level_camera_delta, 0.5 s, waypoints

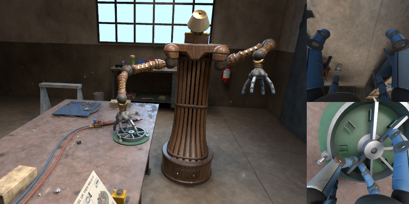R -214 785 1612, 9 99 -6, -48 -1 -87, 5, tips 0 -12 179, 116 0 177, 0 13 179, -115 0 176. L 805 408 1567, -2 95 -32, 74 23 64, 195, tips 0 110 179, 110 0 179, 0 -110 179, -110 0 179. Base. Camera 1571, 1 31 95, 100 -3 0

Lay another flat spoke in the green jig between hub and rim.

R500502500500500500512t500494500i529500481m500505500r478500488 L500500500 B500500500
